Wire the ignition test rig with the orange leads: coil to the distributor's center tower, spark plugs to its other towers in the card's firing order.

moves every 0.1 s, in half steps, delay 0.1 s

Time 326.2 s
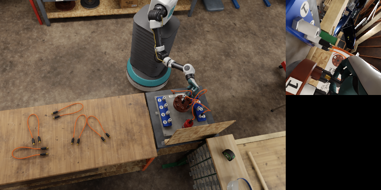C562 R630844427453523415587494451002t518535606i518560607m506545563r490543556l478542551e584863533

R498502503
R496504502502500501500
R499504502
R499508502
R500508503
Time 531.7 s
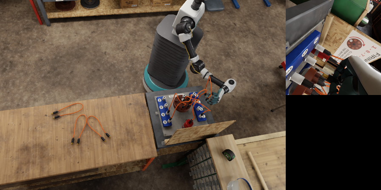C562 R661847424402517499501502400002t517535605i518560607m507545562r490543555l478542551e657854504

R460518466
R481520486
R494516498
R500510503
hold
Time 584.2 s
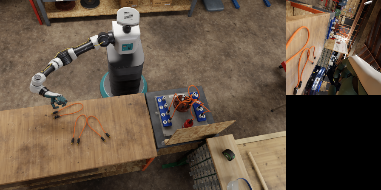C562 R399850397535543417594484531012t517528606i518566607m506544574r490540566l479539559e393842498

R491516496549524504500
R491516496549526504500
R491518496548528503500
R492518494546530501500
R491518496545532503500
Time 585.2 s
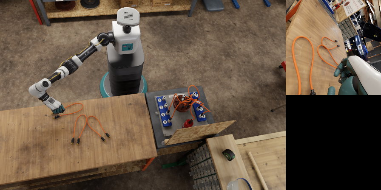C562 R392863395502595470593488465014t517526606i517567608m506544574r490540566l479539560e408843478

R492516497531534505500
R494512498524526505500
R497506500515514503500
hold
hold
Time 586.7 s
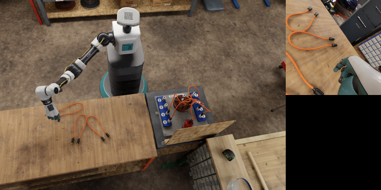C562 R390865389490599495550501414046t515506623i515589624m506544574r490540566l479539560e413848475

hold
R503496502500500500500
hold
hold
R504512505500498500500
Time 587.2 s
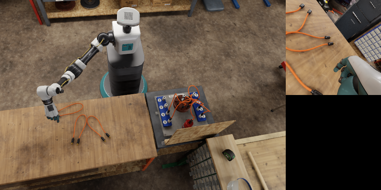C562 R390864388490599495545500411047t515505623i515589624m506544574r490540566l479539560e413849476

R504528505500496500500
R502542504500494500500
R502544504
R505540504500498500500
R502530504
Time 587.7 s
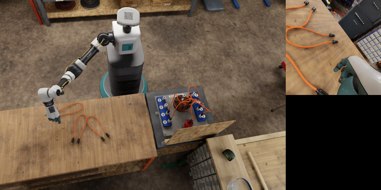C562 R390873388491599495548500412047t515505623i515589624m506544574r490540566l479539560e412852478

R497520510
R492510521
R486500532
R483496537
R488494531
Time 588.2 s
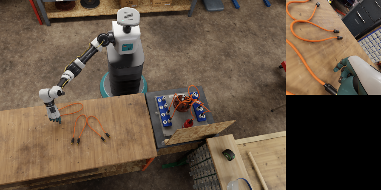C562 R388878391490599495548500412047t515505623i515589624m506544574r490540566l479539560e408855483

R493496520
R503496502
R510496490
R510496490
hold
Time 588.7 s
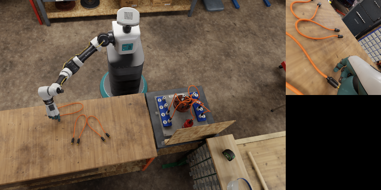C562 R387878394491599495548500412047t515505623i515589624m506544574r490540566l479539560e405855487

hold
hold
R500500503t500503495i500495492
R502502501500502500500t500504493
R500506500500504500500t499504493i500496492
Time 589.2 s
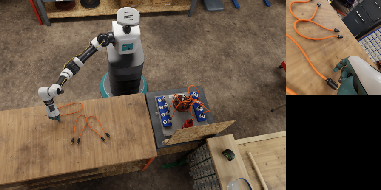C562 R387878393491599495548500412045t515505622i515587622m506544574r490540566l479539560e406855486

R499506502500504500500t500505491i501496492
R498506503500504500500t501506492i501495493
R499506502498504499500t501506492i501495494
R499504502498504499500t500505495i500496497
R500502503500504500500t500504498i500496499
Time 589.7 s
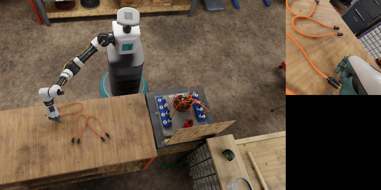C562 R386881393491599495545500411032t516514609i516578609m506544574r490540566l479539560e406856486

Rt501505499i501495500
Rt501505500i501495500
Ri501495500
Rt500503500i500495500
Ri500495500
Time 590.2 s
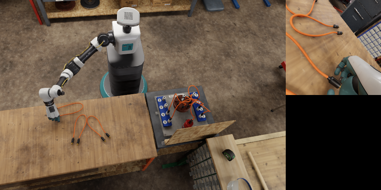C562 R386882393491599496543500410020t517522607i517571608m506544574r490540566l479539560e406856487

R500498503i500495500
Rt501503500i501495500
R500500503499502502500t501504500i501495500
Rt501504500i501495500
Rt500504500i500495500
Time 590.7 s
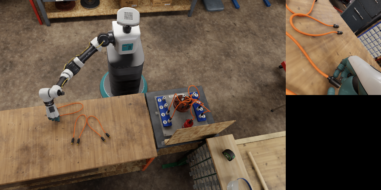C562 R386882393491599495543500410013t517525607i518564608m506544574r490540566l479539560e406857487

Rt500504500i500495500
Rt500504500i500495500
Ri500499500
Rt501511494i502489493m500500499r500500498l500500499
Rt503523486i505478483m500500497r500500497l500500497
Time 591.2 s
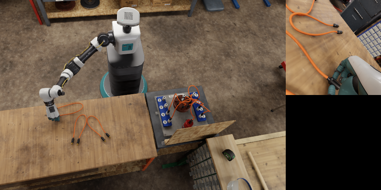C562 R386882393490599495543500409006t517530607i518559609m506544574r490540566l479539560e406857487

Rt504530478i507472475
R503486502t504529480m500500497r500500497l501500497
R502476504t504530480i507471475m500500497r500500497
R502464504m500500497l501501498
R499458502500502500500t504528480i507469474m500500497r500500497l500500498
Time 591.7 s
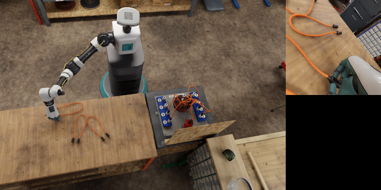C562 R386881393490599495543500410002t518535605i519559608m506544570r490540562l479539556e406856487

R491458496500510500500
R480466490500522500500i508469473m500500497r500500497l500500498
R465482484500536500500
R453494480500544500500m500500497r499501498l500501498
R448502477500548500500
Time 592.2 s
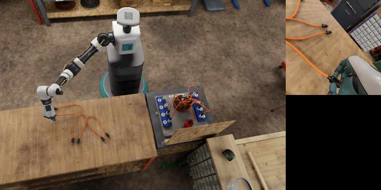C562 R380873390490599497525500403001t517535605i518560608m507544565r491540558l479540553e409852480

R449504475500548500500
R461514482499538502500t504527481m500501498r500501499l500501499
R477522491499524502500
R488528499499512502500
R496526502r500502499
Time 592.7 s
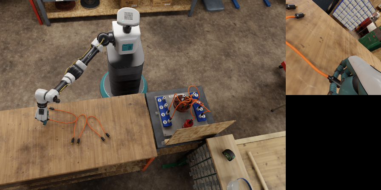C562 R370877385490600501494500400002t517535605i518560608m507545563r490541557l478541551e415850474

R502520504
R505510504
R503502502
hold
hold
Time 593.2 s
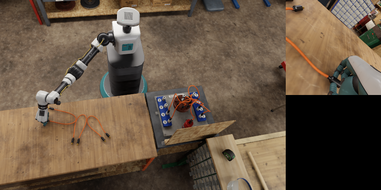C562 R369882384490599500493500400002t517536605i518560608m507545562r490543556l478542551e415852475

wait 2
Rt503517490i505478485
R504496505t501503499i501495499
Rt500498500i500501500
R502494504t500497500i500504500
R502488504t499493499i499507498m500499502r500499501l500499501
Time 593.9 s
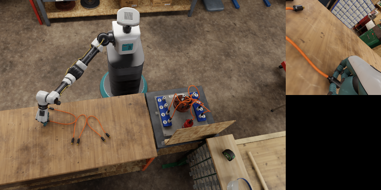C562 R369882385490599500493500400004t517534606i518561609m507545562r490543556l478542551e415852475

R502480504t500492500i499507498m500499506r500499502l501498503
R502466504i499505500m500498507r500498506l501498505
R502454504t501498501i500501500m500499507r500499504
R504440505t500501501m500500506
R504434505502502501500i500499500r500498503l500500502
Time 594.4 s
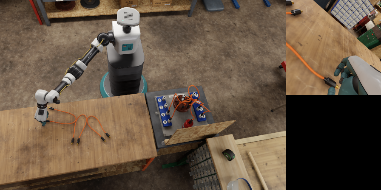C562 R369875384490599500493500400015t517525606i517568608m507543571r490541561l479539556e415848473

R502440504r500498503
R503454502500500500500m500500501r500499503l500500502
R502474504r500500502l500500502
hold
R502496504r500501501
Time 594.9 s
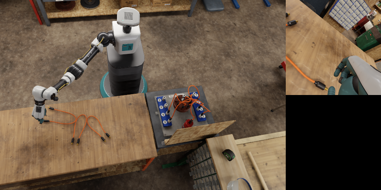C562 R369864384490599501492500400014t517527606i517568608m507543574r490539565l478539558e416843471

Rr500501501
hold
hold
R488506526504502491500
R473518550507506480500
R457530575512508469500
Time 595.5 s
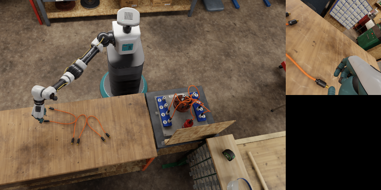C562 R368866387494600503491502400014t517527606i517568608m507543574r490540566l478539559e415843471

R452536589514510463500
R457534600513508458500
R462534606512508457500
R469530611507504456500
R476526614503502455500
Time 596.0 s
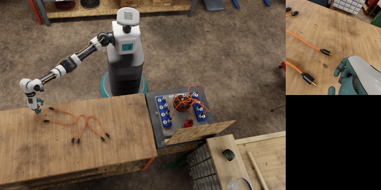C562 R357875411529595513488517402014t517527606i517568608m507543574r490540566l478539559e403839482

R484520614498496459500
R490518612493490462500
R502520598486476475500e468494558
R514528582479464487500e476502547
R528542557480454500500e490512530
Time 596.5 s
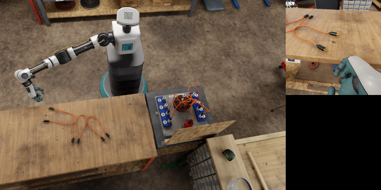C562 R354883438554583514508512401014t517527606i517568608m507543574r490540566l478539559e390836501

R538552533483452510500
R550566519487450515500
R558572515489448515500
R563580519492448511500
R569584521491448509500
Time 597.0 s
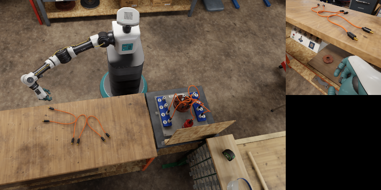C562 R364901444536590525550503414014t517527606i517568608m507543574r490540566l478539559e390844505

R573584526492450507500
R574580531492452504500
R576576538493454502500
R578574542493456500500
R579568545492456497500
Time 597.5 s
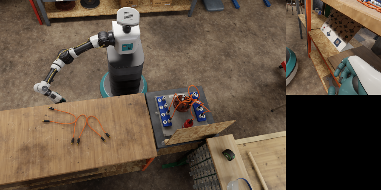C562 R381921451522593531580502440014t517527606i517568608m507543574r490540566l478539559e391852511

R581564549491456496500
R583554553489454495500
R586544552489454492500
R583528546488452493500
R574510534486450495500
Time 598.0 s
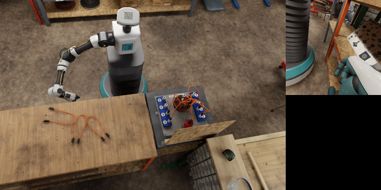C562 R403938464513595529598493482014t517527606i517568608m507543574r490540566l478539559e392860520

R550476507484454501500
R523446479484462508500
R499434464486472512500
R486442465491484513500
R487462478
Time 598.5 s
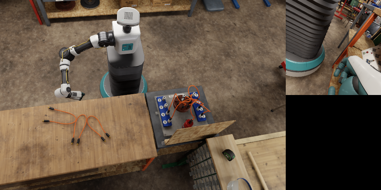C562 R408929460500598520599498512014t517527606i517568608m507543574r490540566l478539559e390857519

hold
R499494502500500500500
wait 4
R502496501
hold
R502498501
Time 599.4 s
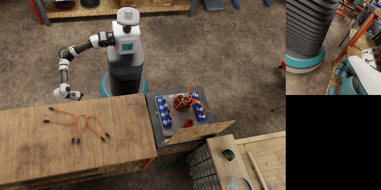C562 R407926458497598519599500513014t517527606i517568608m507543574r490540566l478539559e390855518

hold
R502496501
hold
R502492501
R502486501e502496501
